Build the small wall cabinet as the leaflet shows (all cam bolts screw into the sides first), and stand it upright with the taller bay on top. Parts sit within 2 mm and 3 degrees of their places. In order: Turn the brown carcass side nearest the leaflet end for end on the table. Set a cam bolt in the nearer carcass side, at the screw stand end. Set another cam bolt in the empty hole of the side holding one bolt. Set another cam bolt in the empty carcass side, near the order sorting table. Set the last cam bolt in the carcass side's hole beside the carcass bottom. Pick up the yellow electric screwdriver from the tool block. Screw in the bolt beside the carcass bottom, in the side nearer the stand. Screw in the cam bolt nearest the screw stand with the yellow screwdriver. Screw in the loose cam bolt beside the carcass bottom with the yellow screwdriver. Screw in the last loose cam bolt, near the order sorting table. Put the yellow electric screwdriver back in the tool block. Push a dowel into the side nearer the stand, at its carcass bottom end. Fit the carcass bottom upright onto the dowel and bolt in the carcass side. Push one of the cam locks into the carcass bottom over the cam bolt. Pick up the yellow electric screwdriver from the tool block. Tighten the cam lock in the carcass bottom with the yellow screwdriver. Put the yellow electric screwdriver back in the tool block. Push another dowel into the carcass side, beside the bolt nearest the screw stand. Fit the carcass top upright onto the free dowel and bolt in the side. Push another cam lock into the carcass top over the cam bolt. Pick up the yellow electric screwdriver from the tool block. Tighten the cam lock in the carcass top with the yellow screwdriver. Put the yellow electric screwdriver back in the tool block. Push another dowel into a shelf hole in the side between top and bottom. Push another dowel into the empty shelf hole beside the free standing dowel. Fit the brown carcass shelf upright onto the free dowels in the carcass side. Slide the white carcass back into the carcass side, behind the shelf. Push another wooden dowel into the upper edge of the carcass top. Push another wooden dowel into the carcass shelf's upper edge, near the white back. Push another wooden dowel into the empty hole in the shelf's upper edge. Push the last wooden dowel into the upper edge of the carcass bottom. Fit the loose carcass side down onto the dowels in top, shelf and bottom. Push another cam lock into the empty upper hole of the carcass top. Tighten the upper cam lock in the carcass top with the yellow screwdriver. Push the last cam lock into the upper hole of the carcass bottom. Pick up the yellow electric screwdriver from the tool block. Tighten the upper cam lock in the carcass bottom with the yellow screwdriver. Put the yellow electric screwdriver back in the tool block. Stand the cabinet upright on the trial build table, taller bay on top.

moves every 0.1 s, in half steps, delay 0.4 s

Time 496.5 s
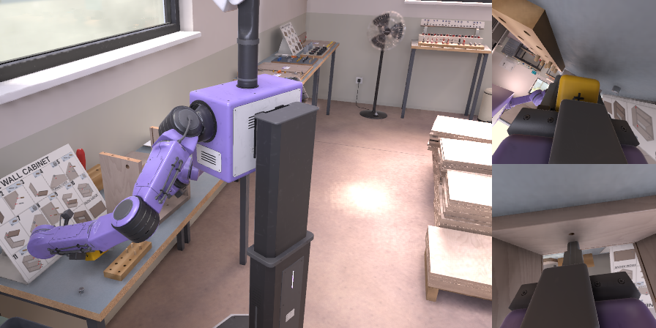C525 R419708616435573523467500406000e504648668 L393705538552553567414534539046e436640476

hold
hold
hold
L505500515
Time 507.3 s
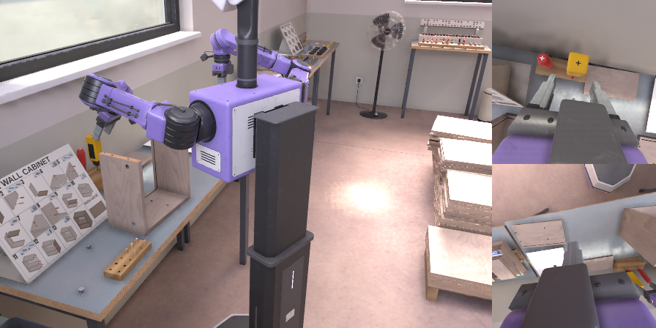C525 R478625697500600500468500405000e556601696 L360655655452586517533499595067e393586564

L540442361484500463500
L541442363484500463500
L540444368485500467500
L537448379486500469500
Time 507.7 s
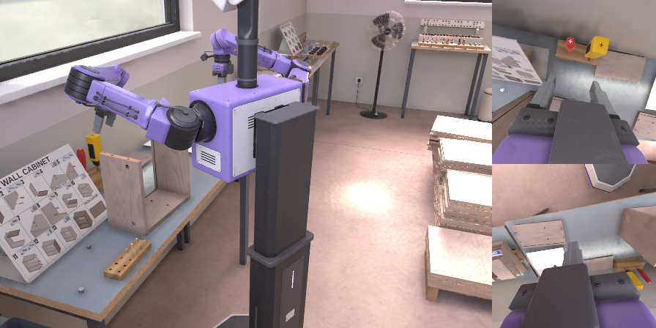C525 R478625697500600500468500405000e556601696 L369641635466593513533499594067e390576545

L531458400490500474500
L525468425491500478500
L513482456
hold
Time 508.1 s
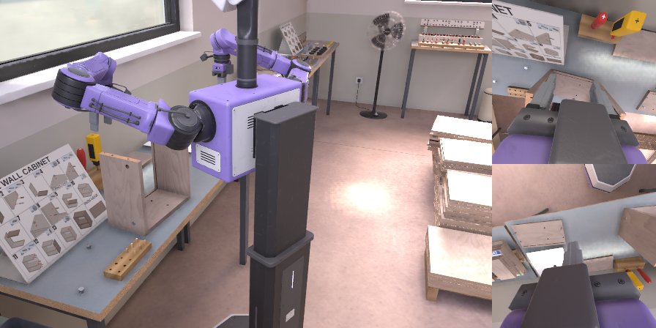C525 R478625697500600500468500405000e556601696 L376631611486599505533500594067e391574525

L503498495
hold
hold
B499500500
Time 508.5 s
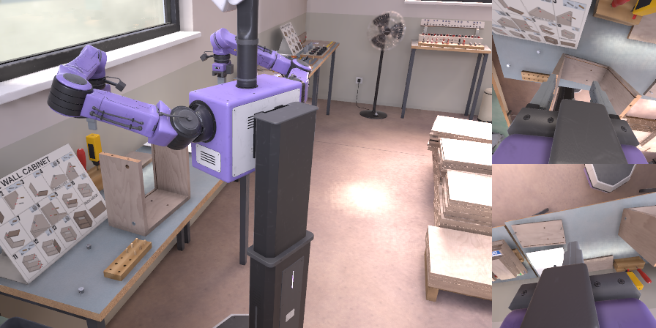C525 R478625697500600500468500405000e556601696 L380625597499600501533499594067e393575514

B492500500
B480500500
B465500500
B452500500
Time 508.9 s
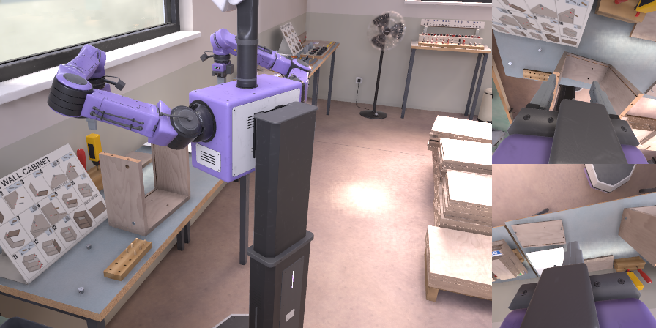C525 R478625697500600500468500405000e556601696 L380625596500600500533500594067e393575514

B442500500
B437500500
B437500500
B441500500
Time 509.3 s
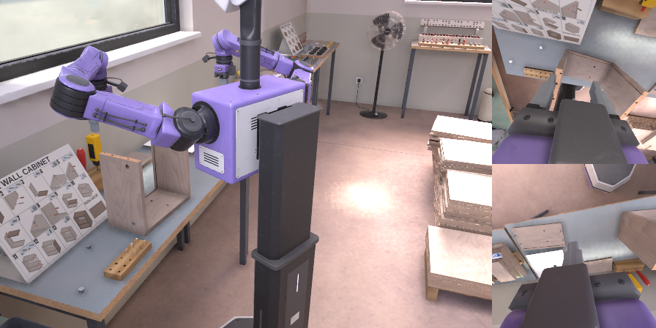C525 R482626693500600499468499405000e561601690 L384626593500600499533501594067e399575509

B449500500
B460500500
B474500500
B489500501
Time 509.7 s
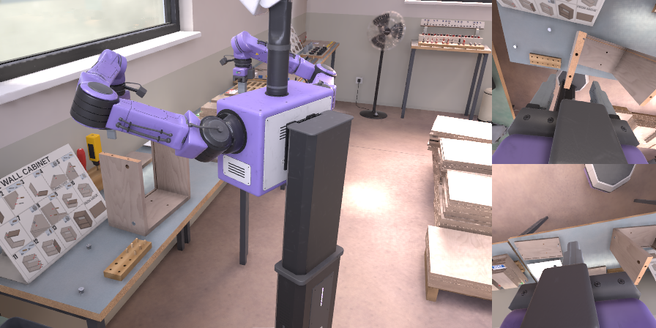C525 R501624674499600500468500405000e579601673 L404624574500600500533500594067e417575491

B498500506
B501500515
B501500527
L502498493 B500500538
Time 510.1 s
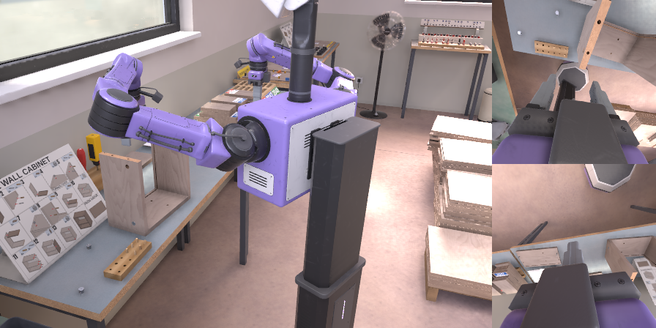C525 R514624662499600500468500405000e592601661 L417624561499600500533500594067e429575479

R501494491 B500500548
B499500557
L497500499 B500500565
R496502501 L496502499 B500500572
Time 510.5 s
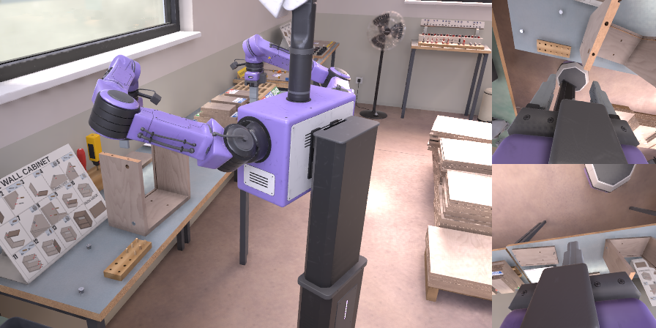C525 R507625662500600500473499404000e583601664 L415625556500600500528501596067e434575471

B500500577
R499500498 B500500580
B500500583
B500500584
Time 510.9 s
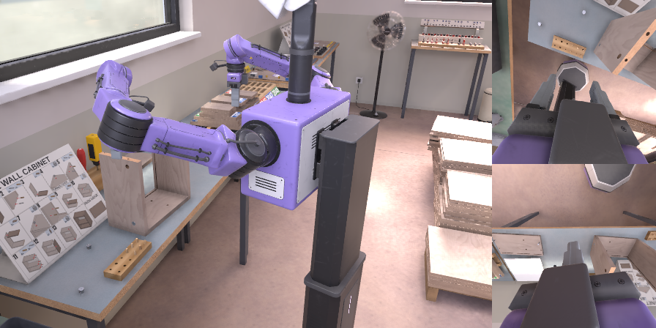C525 R489625653500600500487500401000e566601667 L414625535500600500514500599067e443575457

R500500500 B500500583
B500500580
B500500577
B500500572
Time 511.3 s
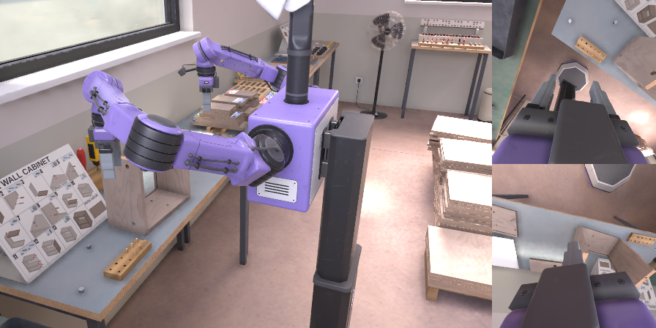C525 R463625637500600500510500400000e535601668 L417625504500600500491500600067e463575435

B500500565
B500500556
B500500547
R501500504 L499500504 B500500537
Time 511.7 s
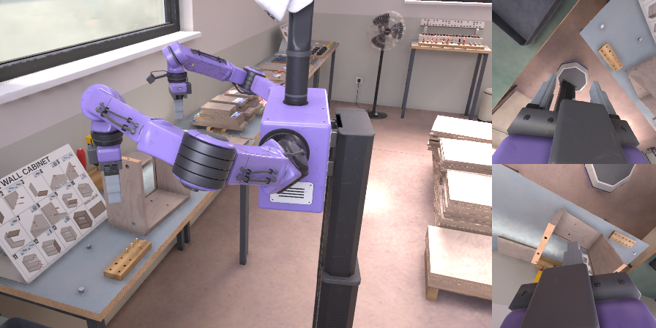C525 R441625614500600500532500405000e504601661 L427625475500600500468500595067e488575417

B500500527
R501500504 B500500516
R501500504 L499498504
hold
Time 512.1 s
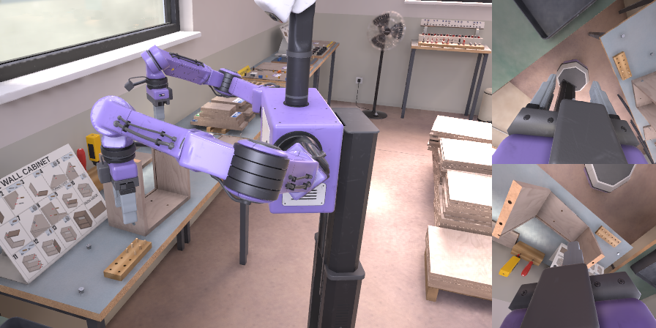C525 R429625593500600500549500413000e480601650 L439625453500600500452500588067e511575408

hold
hold
hold
hold
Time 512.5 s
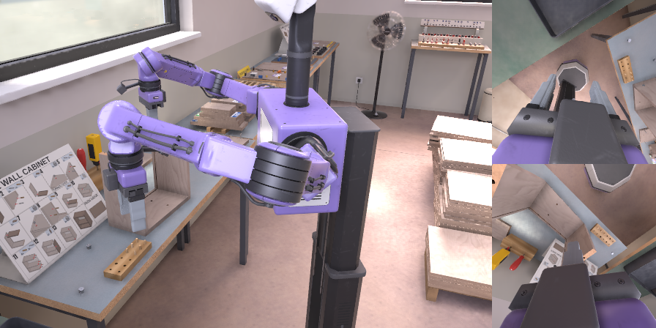C525 R426625588500600500553500415000e477601648 L443625449500600500448500585067e515575407

hold
Re508476504
Re513462507
Re517450507
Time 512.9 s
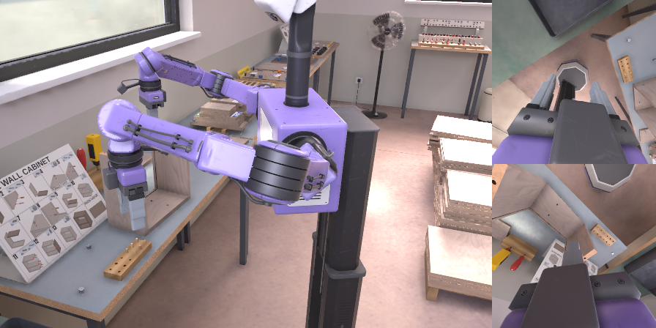C525 R426625589500600500552500415000e478601648 L442625450500600500448500586067e514575407

Re516452505
Re518450505
Re520450504
Re519448500
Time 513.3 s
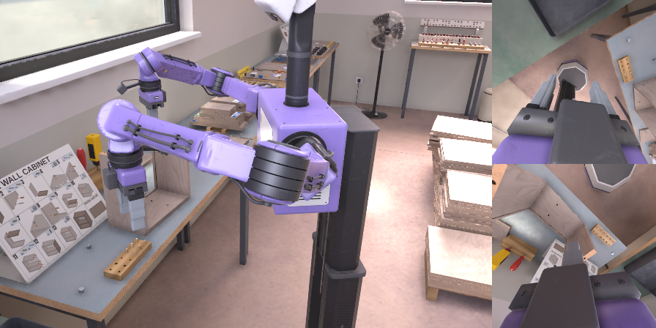C525 R426625589500600500553500415000e478598649 L442625450500600500448500586067e514575407

Re518448496
Re519446494
Re520444491
Re522442489
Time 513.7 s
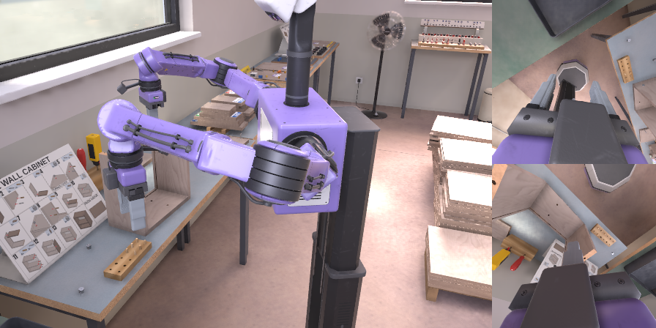C525 R427625589500600500552500415000e481589650 L442625450500600500448500586067e514575407

Re522438485
Re523434480
Re525430473
Re525434471
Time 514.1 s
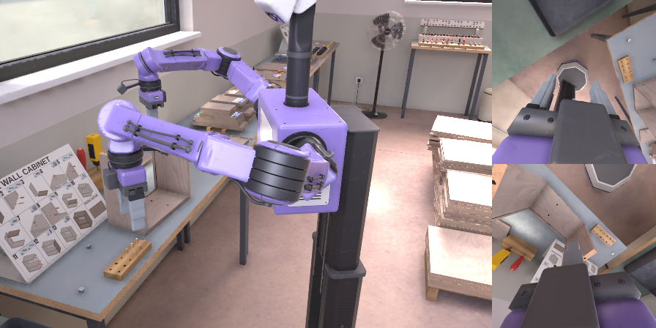C525 R426625589500600500553500415000e485580649 L442625450500600500448500586067e514575407

hold
hold
hold
hold
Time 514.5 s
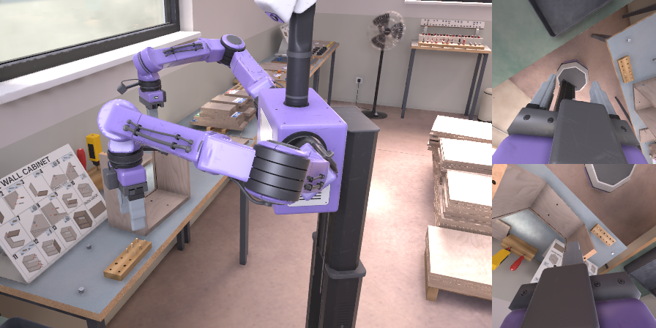C525 R426625589500600500553500415000e489569646 L442625450500600500448500586067e514575407

R514526479500508500519
R529554453500518500500
R545586425500528500500
R550602411500534500500
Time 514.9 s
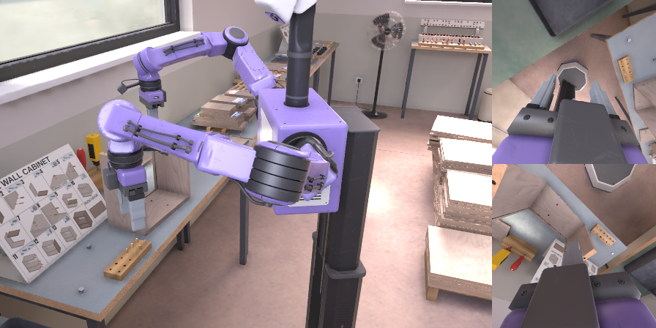C525 R427625589500600500552500415000e491564643 L442625450500600500448500586067e514575407

R547614401500538500500
R540622399500542500500
R524626398500544500500
R508630399498544501500
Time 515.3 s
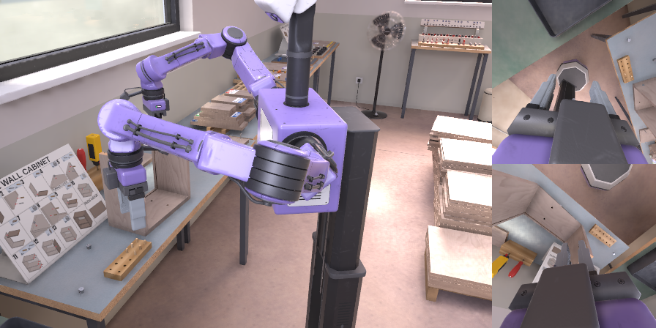C525 R430632583500600500545500411019e489563641 L442625450500600500448500586067e514575407

R486630402498544501500
R468630405498544501500
R448628409498544501500
R435626414498542501500e427588389
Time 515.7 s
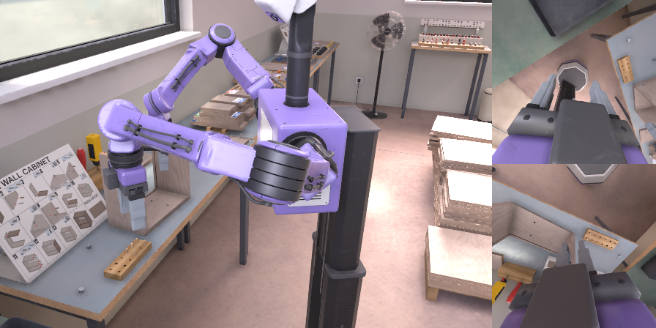C525 R438656564500600501519501402019e474560622 L442625450500600500448500586067e514575407

R425618421497540503500
R421608429497536503500
R429588443499530503500
R444566457499522503500
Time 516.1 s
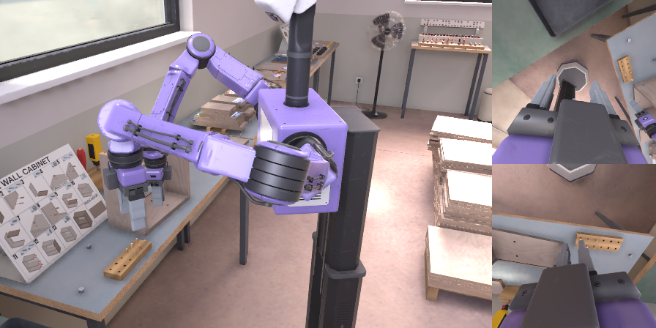C525 R433675549501600501496501400019e463566605 L442625450500600500448500586067e514575407

R465538475499514503500
hold
hold
hold
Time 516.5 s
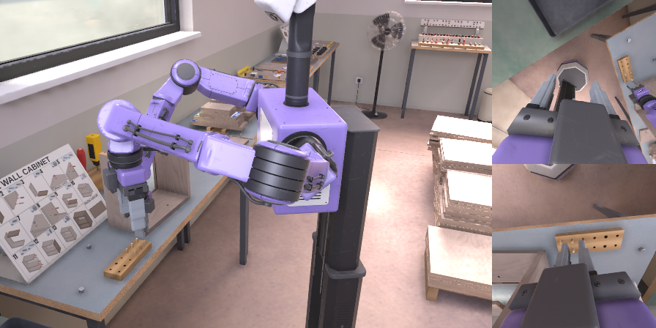C525 R421695537501600500474501403019e454583589 L442625450500600500448500586067e514575407

hold
hold
R500500500
R500500500
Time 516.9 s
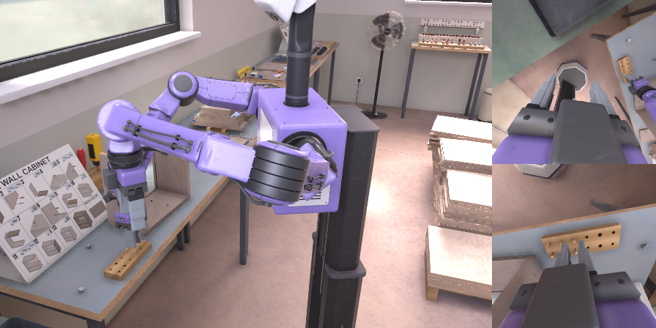C525 R417700533500600500468500405019e453589585 L442625450500600500448500586067e514575407

R499500498
hold
hold
hold
R499514503
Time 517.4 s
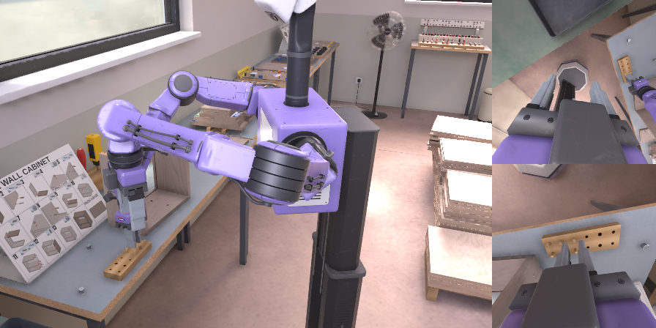C525 R416700533500600500468500405019e453589585 L442625450500600500448500586067e514575407

R499528503
R499536504
R499534503
R498530501
R500528500
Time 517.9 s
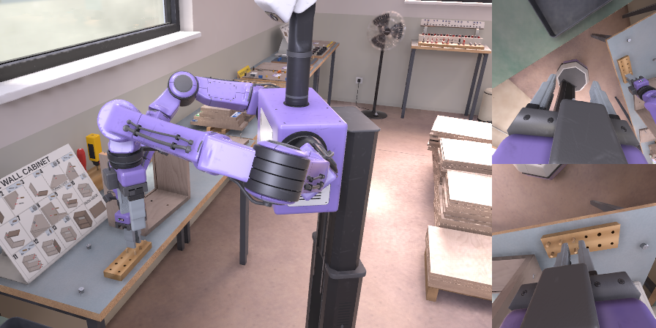C525 R416700533500600500468500405019e453590585 L442625450500600500448500586067e514575407

R502520499
hold
hold
R501500502500500500481
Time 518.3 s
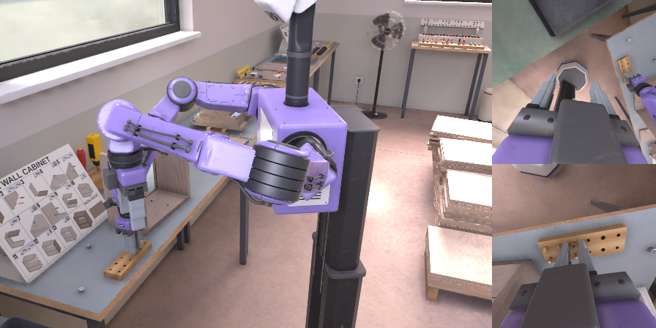C525 R416706534500600500468500405019e452594583 L442625450500600500448500586067e514575407

hold
hold
hold
hold
